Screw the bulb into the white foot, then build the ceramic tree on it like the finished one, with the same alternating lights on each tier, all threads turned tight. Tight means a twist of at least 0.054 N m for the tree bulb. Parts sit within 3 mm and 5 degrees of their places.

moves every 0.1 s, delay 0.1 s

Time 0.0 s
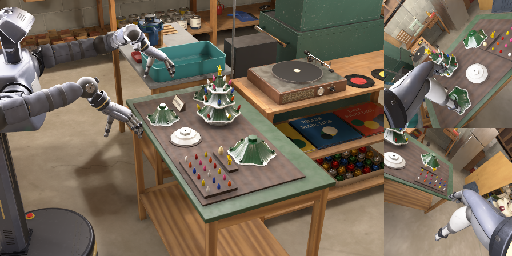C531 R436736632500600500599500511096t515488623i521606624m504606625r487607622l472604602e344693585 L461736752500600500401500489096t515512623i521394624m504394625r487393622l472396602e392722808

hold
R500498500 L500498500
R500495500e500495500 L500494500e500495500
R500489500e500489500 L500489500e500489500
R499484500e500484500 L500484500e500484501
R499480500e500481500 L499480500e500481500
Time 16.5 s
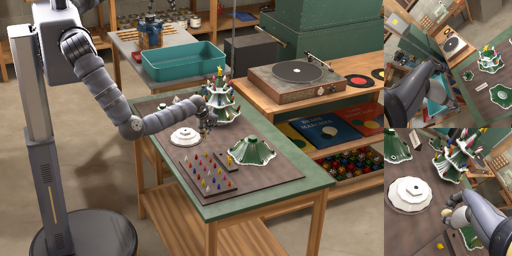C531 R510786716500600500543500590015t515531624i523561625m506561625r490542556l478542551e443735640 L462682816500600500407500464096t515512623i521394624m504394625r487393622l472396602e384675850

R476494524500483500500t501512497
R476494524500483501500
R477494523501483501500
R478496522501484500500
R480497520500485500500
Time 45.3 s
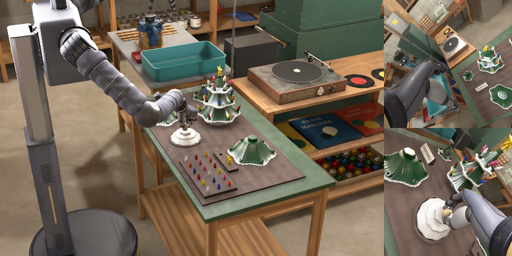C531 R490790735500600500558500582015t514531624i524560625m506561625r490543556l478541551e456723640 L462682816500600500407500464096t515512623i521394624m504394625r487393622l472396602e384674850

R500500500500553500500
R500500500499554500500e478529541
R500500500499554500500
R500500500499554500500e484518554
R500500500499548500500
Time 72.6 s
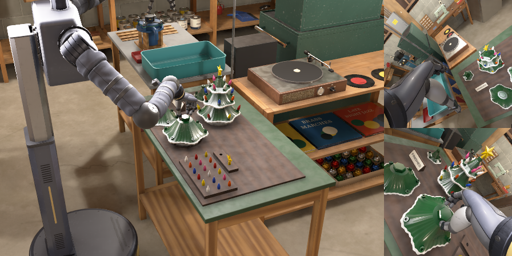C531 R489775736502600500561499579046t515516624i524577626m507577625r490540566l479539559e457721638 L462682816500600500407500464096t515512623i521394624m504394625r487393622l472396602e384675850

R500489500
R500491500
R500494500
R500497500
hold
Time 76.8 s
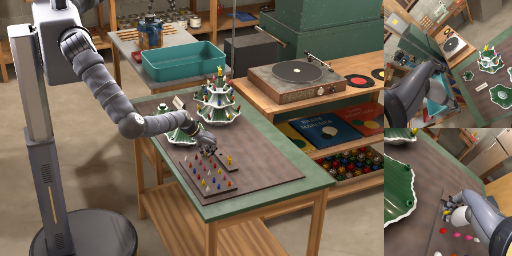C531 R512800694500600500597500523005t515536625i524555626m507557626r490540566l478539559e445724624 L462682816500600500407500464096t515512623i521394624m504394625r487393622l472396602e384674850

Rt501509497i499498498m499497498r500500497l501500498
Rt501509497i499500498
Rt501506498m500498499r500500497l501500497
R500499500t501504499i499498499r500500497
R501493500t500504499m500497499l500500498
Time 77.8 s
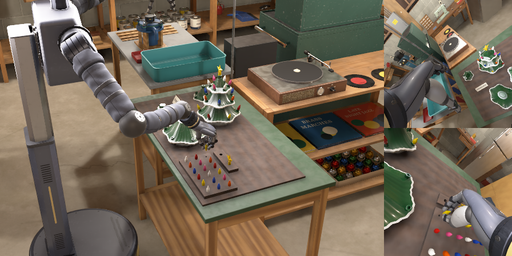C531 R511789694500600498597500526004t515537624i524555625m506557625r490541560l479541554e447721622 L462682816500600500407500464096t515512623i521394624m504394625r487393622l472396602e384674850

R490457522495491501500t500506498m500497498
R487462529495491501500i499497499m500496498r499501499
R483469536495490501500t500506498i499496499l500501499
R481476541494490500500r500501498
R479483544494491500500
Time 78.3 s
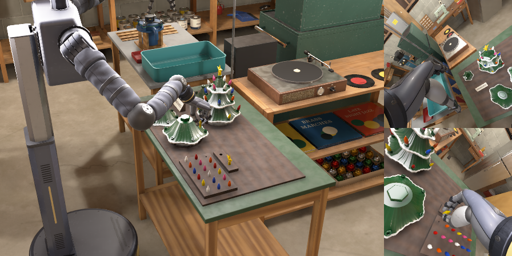C531 R504768709500599489591505542004t515537624i523555625m506557625r490542558l478541553e454716626 L462682816500600500407500464096t515512623i521394624m504394625r487393622l472396602e384674850

R478489545495491500500i500497499l500500499e515507537
R477496546495491500500e513508540
R478500547495491499500e510509543
R478505547495491499500e507509544
R478509546495490499500
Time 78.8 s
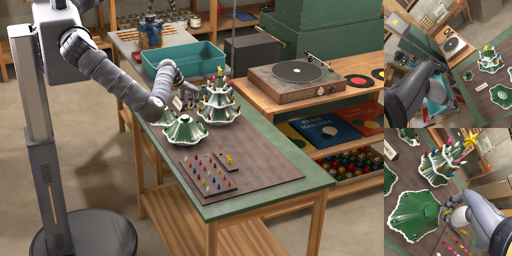C531 R492765734504598479582508556004t515537624i524555625m506557625r490543557l478541551e461720647 L462682816500600500407500464096t515512623i521394624m504394625r487393622l472396602e384674850

R477514544495490499500
R478518542495491499500
R480525538496491498500
R483530533496492498500
R489532520497494499500
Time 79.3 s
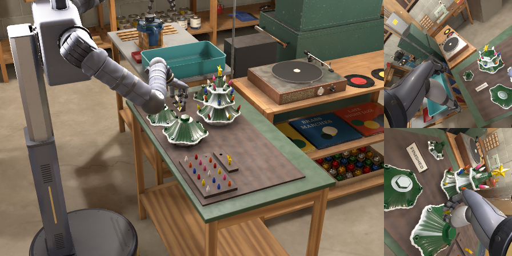C531 R481775756511595471571513569004t515537624i524555625m506557625r490543557l478541551e460725670 L462682816500600500407500464096t515512623i521394624m504394625r487393622l472396602e384674850

R495529508499496499500e494505508
R499522499
R501514496
R501507496
hold
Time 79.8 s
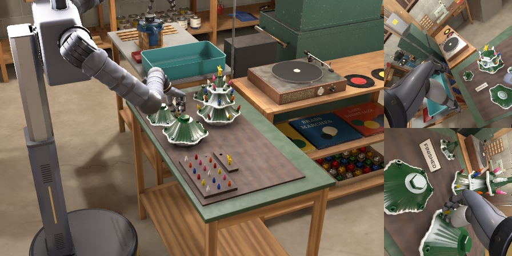C531 R479787759513594469568514572004t515537624i524555625m506557625r490543557l478541551e457728676 L462682816500600500407500464096t515512623i521394624m504394625r487393622l472396602e384674850

hold
hold
R501501500500499500500
R501502499
R501504498
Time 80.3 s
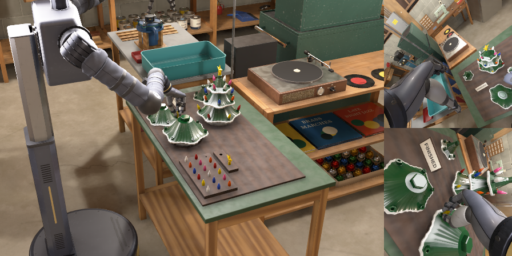C531 R480788759514594470568514572004t515537624i524555625m506557625r490543557l478541551e457729675 L462682816500600500407500464096t515512623i521394624m504394625r487393622l472396602e384674850

R501506498
hold
hold
R499500500
hold
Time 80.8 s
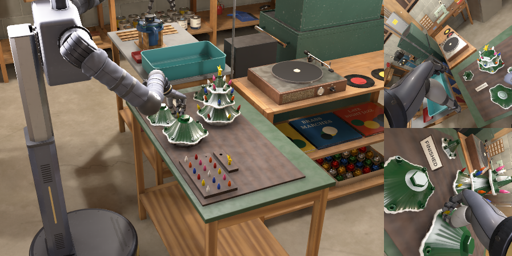C531 R480789758514594470568514572004t515537624i524555625m506557625r490543557l478541551e456729675 L462682816500600500407500464096t515512623i521394624m504394625r487393622l472396602e384674850

hold
R500500500
R500501499
R501502499
R501504498
R501504498
R501503499
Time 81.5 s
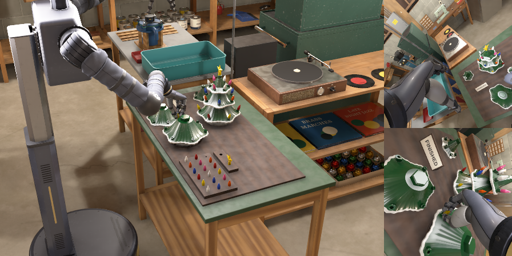C531 R480790758514594470568513573004t515537624i524555625m506557625r490543556l478541551e456729675 L462682816500600500407500464096t515512623i521394624m504394625r487393622l472396602e384674850

Rt499506498
R500501499
hold
hold
R500500500t500503499i499499499m500498499
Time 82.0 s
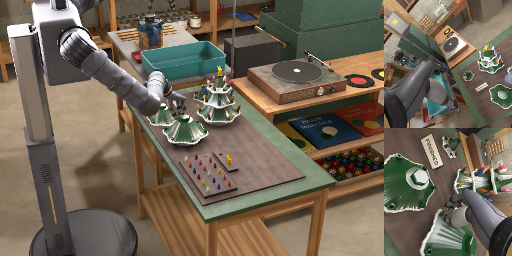C531 R480791758514594470568513573004t515537624i524554625m506557625r490543557l478541551e456729674 L462682816500600500407500464096t515512623i521394624m504394625r487393622l472396602e384674850

Rt500499500i500499500m500499500
R500499500t500499500i500502500m500502500
Rt500498500i500503500m500503500
R500499500t500497500i500504500m500504500
Rt500496500i500504500m500504500
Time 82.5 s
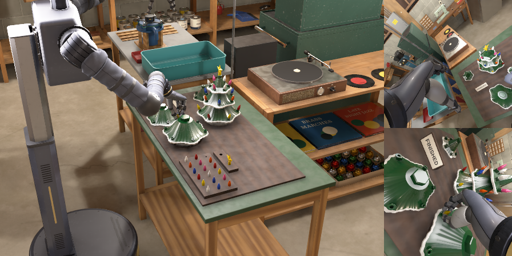C531 R480791758514594470568514572007t515535624i524556625m506559625r490543557l478541551e456729674 L462682816500600500407500464096t515512623i521394624m504394625r487393622l472396602e384674850

R500498501t500498500i500505500r500499502l500499501
R499495502t500498500i500504500m500502500l501497503
R498490504r500498506l501498505
R498483504r500500504l500500504
R499474502500503501500i500501500r500499503l500500503
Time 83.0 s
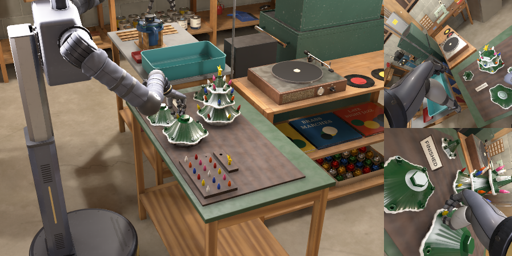C531 R480788759514594470568514572016t515531624i524562625m506563625r490541559l479539554e456729675 L462682816500600500407500464096t515512623i521394624m504394625r487393622l472396602e384674850

R501467495501506501500r500500502
R506467479503510501500l500500502e509492481
R511471463505513501500r500500502l501500502e509493466
R515478453506515502500r500500502e504495457
R516485448506516502500e499496453
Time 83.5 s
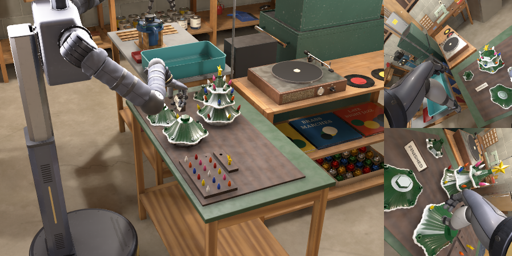C531 R482773751508596473577511563017t515531624i524563625m506563625r490541564l478539558e460726667 L462683816500600500407500464096t515512623i521394624m504394625r487393622l472396602e384674850

R517491447506516501500r500500502l500500501
R517495447505516501500
R516500447505516500500
R516505447506516500500
R516510448506516499500e485490456
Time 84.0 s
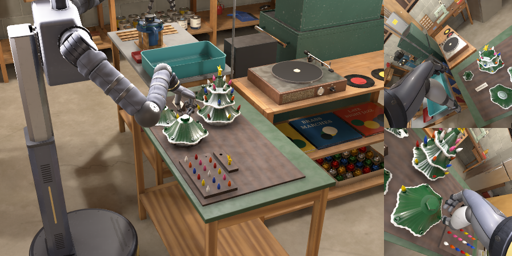C531 R491768723500599483592507538017t515531624i524563625m506563625r490541566l479539560e457723641 L462682816500600500407500464096t515512623i521394624m504394625r487393622l472396602e384674850

R516515449505516499500
R515522452506516499500
R513529456506515498500
R511537465505515498500
R508543474504514498500
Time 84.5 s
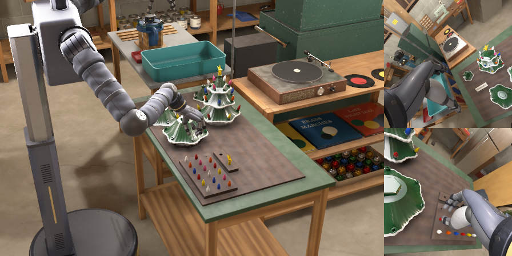C531 R499778696498600495599502510017t515531624i524563625m506563625r490541566l479539560e447719621 L462682816500600500407500464096t515512623i521394624m504394625r487393622l472396602e384674850

R504541486503509498500e490511502
R501535495501504499500
R500525499
R499517500
R500508500
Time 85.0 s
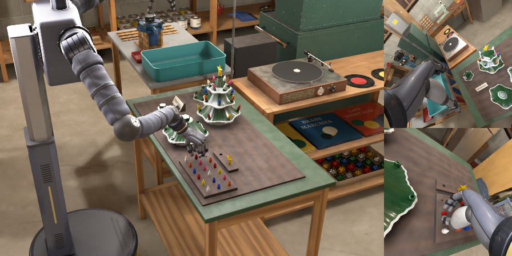C531 R501798689499600500600500495017t515531624i524563625m506563625r490541566l479539560e441725621 L462682816500600500407500464096t515512623i521394624m504394625r487393622l472396602e384674850

hold
hold
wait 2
Rt500502500i500497500m500496500
R499500500t500503500i500496500
Ri500496500m500495500
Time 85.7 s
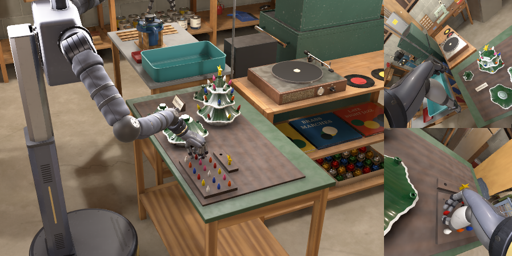C531 R501800689500600500600500495015t515532624i524562625m506561625r490541566l479539560e441726622 L462682816500600500407500464096t515512623i521394624m504394625r487393622l472396602e384674850

Rt500503500i500496500m500495500
Ri500496500m500495500
Rt500503501i500496500m500495500
Rt500498501i500495500m500500499
R500500500t500498500i500495500m500501499
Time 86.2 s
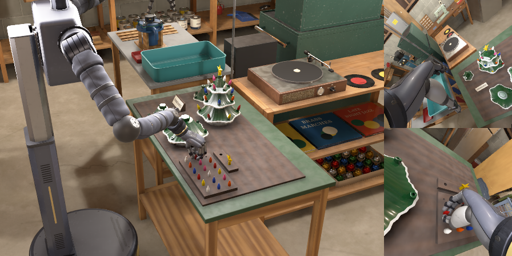C531 R501800689500600500600500495006t515534625i524556625m506555626r490541566l479539560e441726622 L462682816500600500407500464096t515512623i521394624m504394625r487393622l472396602e384674850

Rt500501499m500499499
Rt501508498i499499499m500496499r500500499l500500499
Rr500500497l500500497
Rt500506499
R500499500i499497499r500500497l501500497
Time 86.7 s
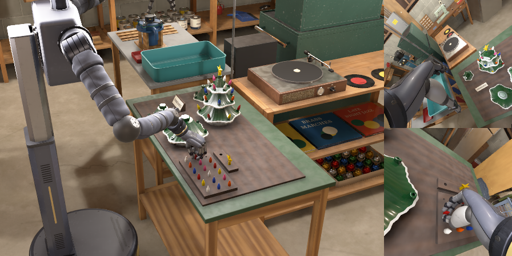C531 R501800689500600500600500495005t515535624i524555625m506555625r491541564l478539558e441726622 L462682816500600500407500464096t515512623i521394624m504394625r487393622l472396602e384674850

R500493500t500506499r499500497l501501498
R500486501500501500500
R502478504m500496499r500501498l500501498
R504473510498502501500r500501498
R509475523496504501500t500506498
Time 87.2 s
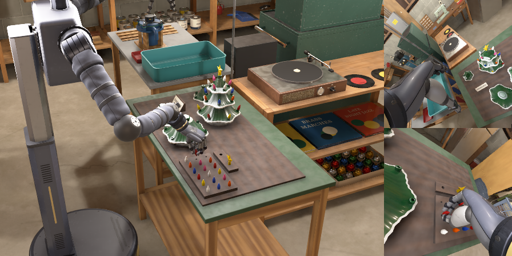C531 R502793690500600499600500494005t515535625i524554625m507555626r490541561l479540555e442724621 L462682816500600500407500464096t515512623i521394624m504394625r487393622l472396602e384674850

R514480537494506502500m499496498r500501498l500500499e523510541
R517487546493506503500t500507498m499495498e526511555
R517492549493506503500r500501498l500501499e523509562
R514496550493506503500t500508498m500495498l500501499e519506565
R510496551493506503500l500501499e516501567
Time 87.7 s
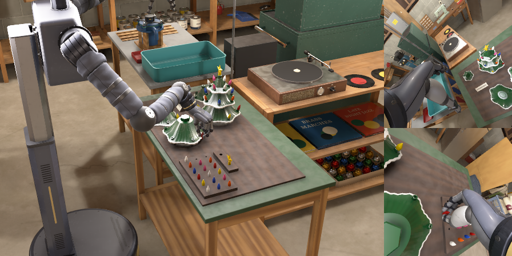C531 R509785712494599488599504483004t515535625i524554625m506555626r490542558l478541553e453728644 L462682816500600500407500464096t515512623i521394624m504394625r487393622l472396602e384674850

R505496552494507503500e512497568
R501496552494507503500
R497498551494506503500
R494498551494506503500
R491499547495506503500e494479565
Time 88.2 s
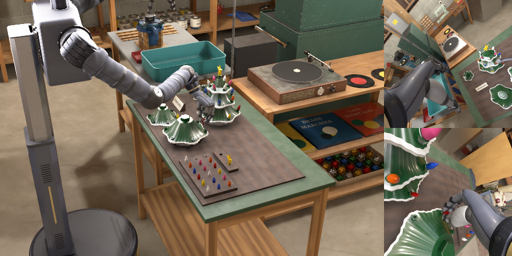C531 R510783742485596477595508469004t515536625i524554625m506555626r490542558l478542552e457724689 L462682816500600500407500464096t515512623i521394624m504394625r487393622l472396602e384674850

R490501541496505503500e494473558
R492504529497503502500e493476544
R494506517e494484530
R496509506500501500500e495493515
R498510499e498499505
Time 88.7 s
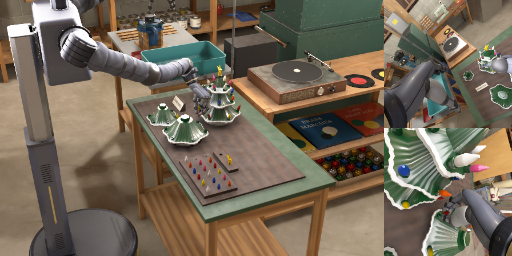C531 R505785757480594473593509464004t515536625i524554625m506555626r490542558l478542552e454714709 L462682816500600500407500464096t515512623i521394624m504394625r487393622l472396602e384674850

R499507497500500500500e500502500
hold
Rt499508498m500494497r500500499l500500499
R500500500
hold
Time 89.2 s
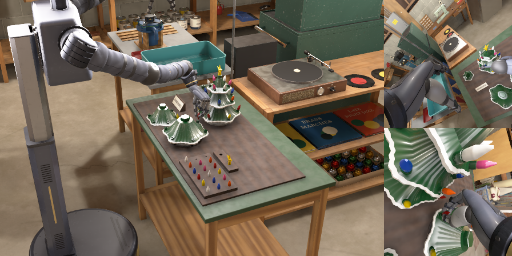C531 R505787756480594473593509464004t515535625i524554625m507555626r490542557l478542552e453714710 L462682816500600500407500464096t515512623i521394624m504394625r487393622l472396602e384674850

R499502499t499506498i499498499m499496497l501500500
R499503497r500500501l501500501
R500505497m499496498e502499499
R499506498r500500502l500499502e501497501
R499504499e500499501
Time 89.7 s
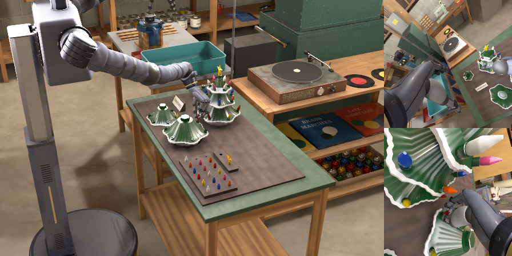C531 R505789755480594473593509464004t514535625i523554625m506555625r490542558l478541552e454714710 L462682816500600500407500464096t515512623i521394624m504394625r487393622l472396602e384674850

hold
hold
hold
R500501499
R500503499
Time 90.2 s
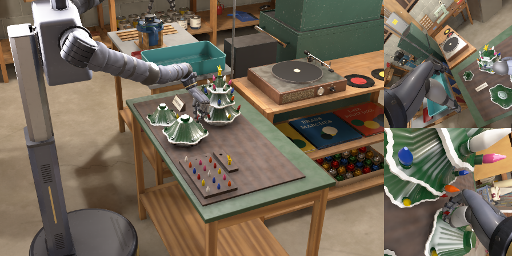C531 R505790755480594473593509464004t514535625i523555625m506555625r490542559l478541554e454714710 L462682816500600500407500464096t515512623i521394624m504394625r487393622l472396602e384674850

R499504499
R499504499e502498500
hold
Rm500495498
Rt500507498r500500499l501500499
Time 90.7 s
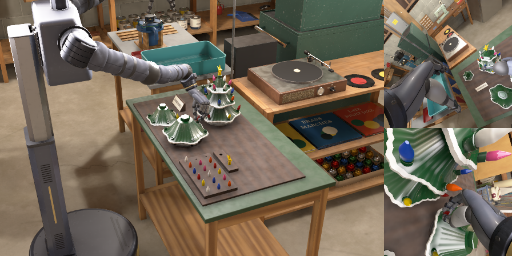C531 R504791755481594473593509464004t514535624i523554625m506555625r490542559l478541554e454714710 L462682816500600500407500464096t515512623i521394624m504394625r487393622l472396602e384674850

Rt500508497i500497499m500494497
Rt500506498i500498499m500496498
R500501499t500502500i500499500m500499500l499500500
R500500499t500499500i500501500m500501500r500500501l499500501
Rt500498500i500503500m500502500
R500500500t500497500i500504500m500504500
R500499500t500496500i500505500m500505500
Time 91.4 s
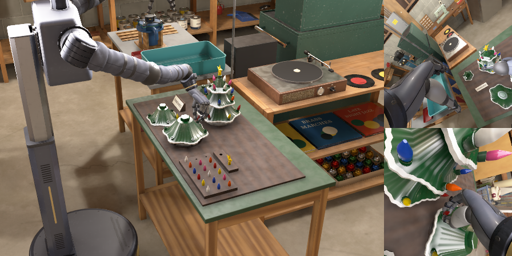C531 R505791754480594473593509464008t514533625i524556625m506556625r490542559l478541554e454714710 L462682816500600500407500464096t515512623i521394624m504394625r487393622l472396602e384674850

R500498501t500496500i500506500m500507500r500499503l501500502
R500497501t501498500m500505500r500498503
R501496501r500498504
R502491502r500499503l500500502
R503486503e506490500
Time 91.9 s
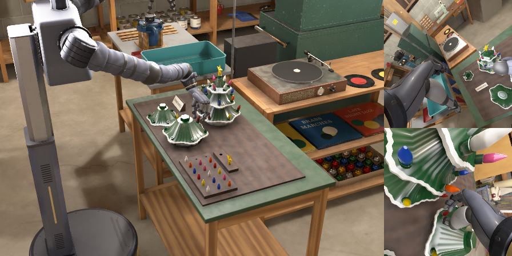C531 R505789755480594473593509464018t515530625i524563625m506563625r490540563l478540556e454713710 L462682816500600500407500464096t515512623i521394624m504394625r487393622l472396602e384674850

R504486498r500500502l500500502e511492493
R505490490
R507495475502498499500t500501500r500500502l501499502
R509497463503496498500
R509499451504496498500l500499501
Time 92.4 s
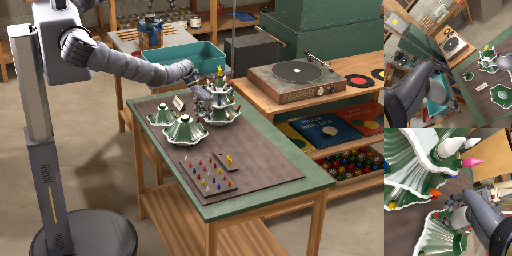C531 R508784749483595474594508466018t515530625i524563625m506563625r490540566l479540559e461712701 L462683816500600500407500464096t515512623i521394624m504394625r487393622l472396602e384674850

R509499447505495498500
R510500445505494497500
R509501445505494497500
R509502445505494497500
R510502445505494497500
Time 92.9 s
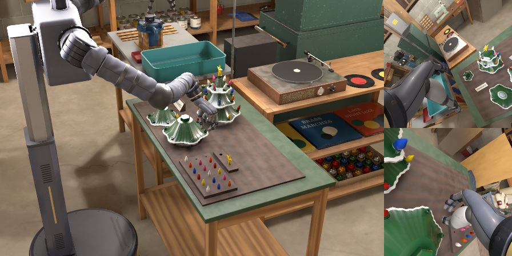C531 R514784720490598481597505476018t515531625i524563625m506563625r490540566l478539559e468715664 L462682816500600500407500464096t515512623i521394624m504394625r487393622l472396602e384674850

R510503445506494498500e492489442
R510504445506494498500e489486445
R510505445505494498500e485486449
R510505446506495498500e483486453
R510507446506495498500e481485457
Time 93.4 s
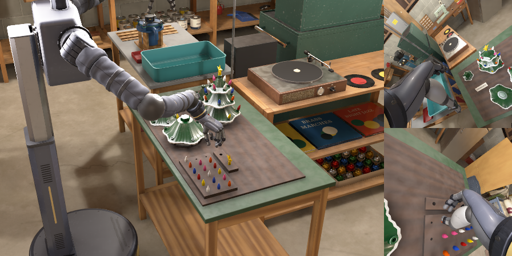C531 R520786690496599491599503488017t515531625i524563625m506563625r490540566l478539559e462710632 L462682816500600500407500464096t515512623i521394624m504394625r487393622l472396602e384674850

R510509446506494497500e481485463
R509511451505495498500
R507514460504497499500
R505517476502498499500
R502520489
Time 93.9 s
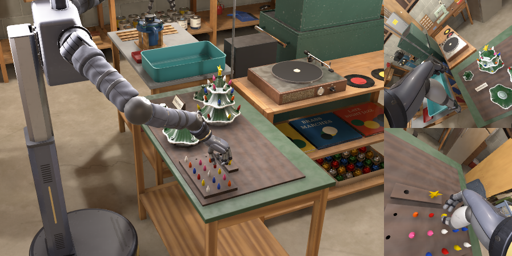C531 R525792665500600500600500496017t515531625i524563625m506563625r490540566l478539559e453703615 L462682815500600500407500464096t515512623i521394624m504394625r487393622l472396602e384674850

R501519497
R500515499
R500508500
hold
hold
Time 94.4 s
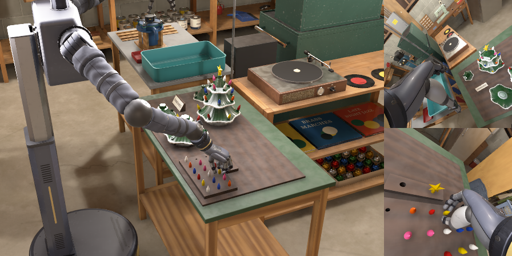C531 R525800663500600500600500497018t515530625i524563625m506563625r490540566l478539559e453707616 L462682816500600500407500464096t515512623i521394624m504394625r487393622l472396602e384674850

hold
Rt500505500i500497500m500496500
Rt500506500i500496500
Ri500496500m500496500
Rt500506499i500496500m500495500
Rt500506499i500496500
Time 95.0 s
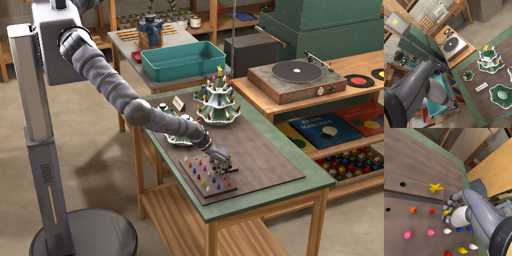C531 R525800663500600500600500497009t515535625i524559625m506560625r490540566l478539559e453707616 L462682816500600500407500464096t515512623i521394624m504394625r487393622l472396602e384674850

Rt500503500i500495500m500495500
Rt500500499i500497500m500501500
Rt501505498i499499499m500498498r500500499
Rt501510497i499498499m500496498r500500497l501500498
Rt501508498i499499499m500496499
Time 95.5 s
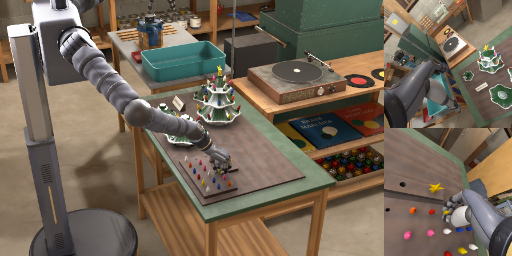C531 R525800663500600500600500497005t515536624i524556626m506557625r490540566l478539559e453707616 L462682816500600500407500464096t515512623i521394624m504394625r487393622l472396602e384674850

Rt501505498m500497499r500500497l501501497
Rr500500497
R500499500l500500498
R500493500t500505499r500501497l500500498
R500485501t500506499
